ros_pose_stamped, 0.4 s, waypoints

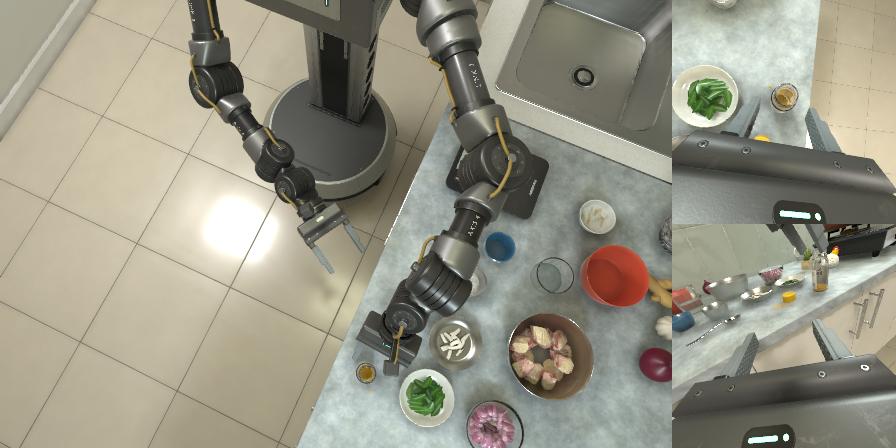R 561 318 36, 50 85 -14, 86 -51 0, 76. L 746 462 108, 56 -4 -83, -7 -100 0, 64. Camera 740 381 1101, -22 -11 -97, -42 91 0
right_pose: {position: {x: 0.5609, y: 0.3175, z: 0.0359}, orientation: {x: -0.655, y: -0.375, z: -0.569, w: 0.326}}
right_gripper: {position: 0.0760}
left_pose: {position: {x: 0.7464, y: 0.4620, z: 0.1083}, orientation: {x: 0.955, y: -0.035, z: 0.293, w: 0.009}}
left_gripper: {position: 0.0636}

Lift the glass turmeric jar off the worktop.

right_pose: {position: {x: 0.5610, y: 0.3178, z: 0.0356}, orientation: {x: -0.655, y: -0.375, z: -0.569, w: 0.326}}
left_pose: {position: {x: 0.7718, y: 0.4596, z: 0.0706}, orientation: {x: 0.956, y: -0.031, z: 0.293, w: 0.008}}
left_gripper: {position: 0.0576}
